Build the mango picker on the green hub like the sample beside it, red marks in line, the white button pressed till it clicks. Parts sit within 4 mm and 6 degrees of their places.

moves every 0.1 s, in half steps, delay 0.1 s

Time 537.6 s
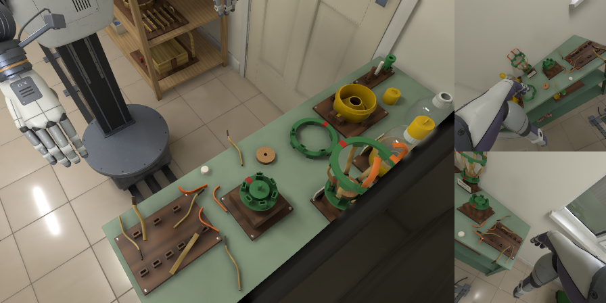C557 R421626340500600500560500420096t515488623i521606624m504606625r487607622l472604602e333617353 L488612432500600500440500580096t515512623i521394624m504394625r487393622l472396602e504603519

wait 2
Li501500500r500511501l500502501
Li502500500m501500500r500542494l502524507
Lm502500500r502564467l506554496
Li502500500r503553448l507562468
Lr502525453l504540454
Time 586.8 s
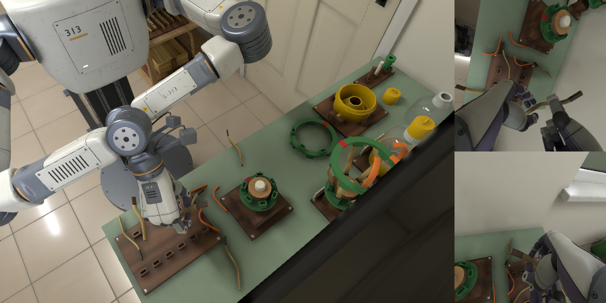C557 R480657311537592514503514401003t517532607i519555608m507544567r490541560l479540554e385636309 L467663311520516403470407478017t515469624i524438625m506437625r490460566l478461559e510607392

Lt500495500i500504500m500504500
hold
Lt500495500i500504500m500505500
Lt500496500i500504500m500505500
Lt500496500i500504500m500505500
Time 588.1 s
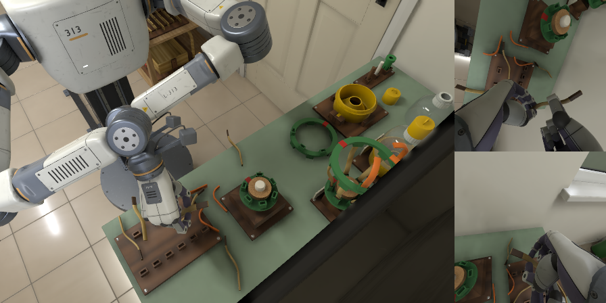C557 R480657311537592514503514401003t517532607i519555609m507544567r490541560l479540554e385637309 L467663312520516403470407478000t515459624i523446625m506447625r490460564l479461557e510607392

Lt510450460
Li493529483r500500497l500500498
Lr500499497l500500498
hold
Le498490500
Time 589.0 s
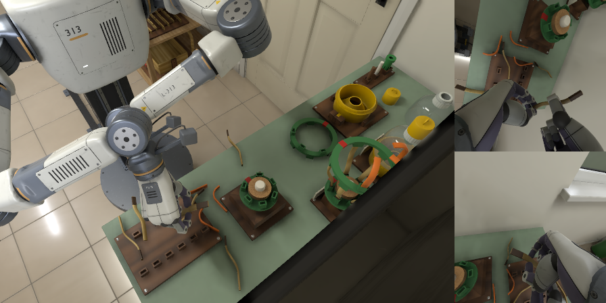C557 R480657311537592514503514401003t517531607i519555608m507544567r490541560l479540554e385636309 L467663311520516403470407479000t516458623i524446625m507447625r490459557l478459551e506597391

Le454426494
Le458438497
hold
Le488486498
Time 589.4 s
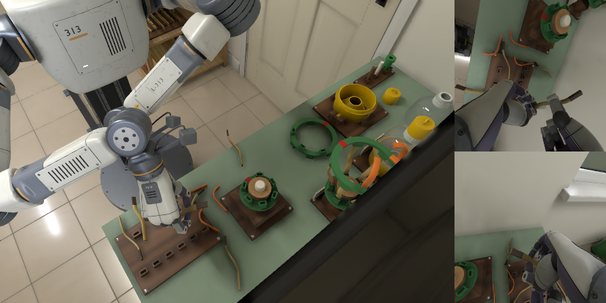C557 R480657311537592514503514401003t517531607i519555608m507544567r490541560l479540554e385636309 L467663311520516403470407479000t516458623i524446625m506447625r490458556l478458551e499587390

hold
hold
hold
Rm500500501l500500501 L500500500
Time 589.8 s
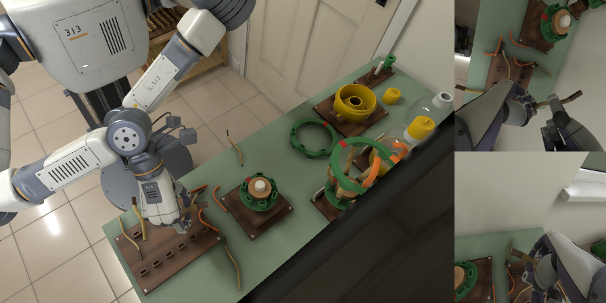C557 R480657311537592514503514401003t517531607i519555608m507543568r490541560l479540554e385636309 L467663311520516403470407478000t516459623i524446625m506447625r490458556l478458551e498585390

Ri500499499
Rt500499500i500501500m500500499l500500499
Rt500497500i500503500m500500499l500500499 Lt509450461i493529482r499499499
Rt500495501i500504500
Rt499491501i498512499m500500502r500500502l500500502
Rt500496499i499510499m500500505r500499504l501498503
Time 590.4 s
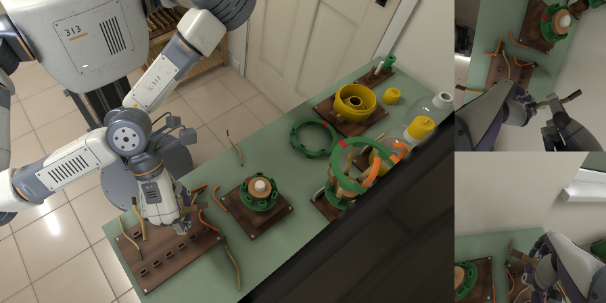C557 R480657311537592514503514401008t517528607i519558609m507543567r490541560l478540554e385636309 L467663311520516403470407478000t515458623i523446625m506447625r490457556l478458551e498585390

Rt500500499m500500506r500499505l501498503
Rt501503499r500500502l501499503
Rm500500503r500500502
hold
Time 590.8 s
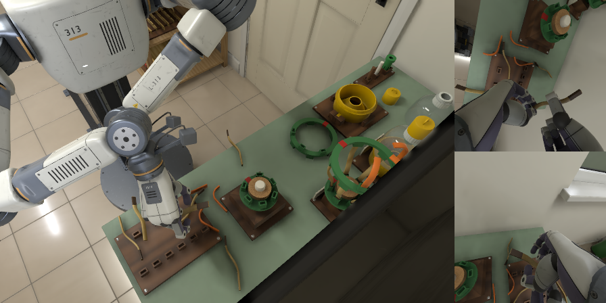C557 R480657311537592514503514401014t517526606i518567608m507543573r490540564l479538558e385636309 L467663311520516403470407478000t515458623i523446625m506447625r490457556l478458551e498585390

Rl500500501
Rl500500501
R498496500
R494488499
R488474496 L499500504
R485462494 L497498510e512510504
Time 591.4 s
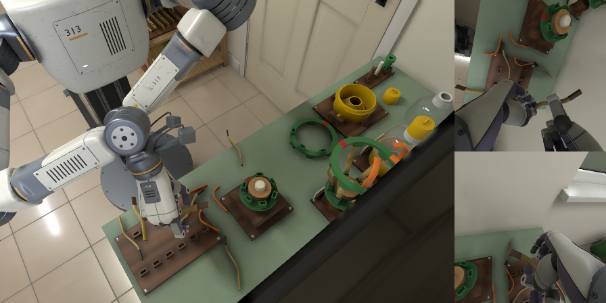C557 R479655311537592514503514401014t517527606i518567608m507543574r490540566l479539559e384635309 L467663312520516403470407478000t515458623i523446625m506447625r490457556l478458551e498585390

R481458490506500499500 L498494516496500501500e523514509
R479460489514500500500 L501490520494500503500e530516514
R478472485522498501500 L508480519485500506500e544520522
R480484485528498500500 L510474517479498509500t508451462e555530527
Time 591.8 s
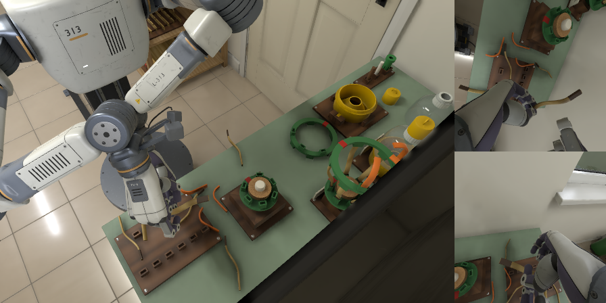C557 R475648309537591519503520402014t517527606i518567608m507543574r490540566l479539559e382633308 L467662315520513403471406481000t515458623i523446625m506447625r490457556l478458551e502587392

R482496484534500498500 L517470510470498514500e556532531
R484506486538500499500 L524466505465496518500
R484510486540500499500 L526464501465496520500
R484510486540500499500 L526466501467494522500
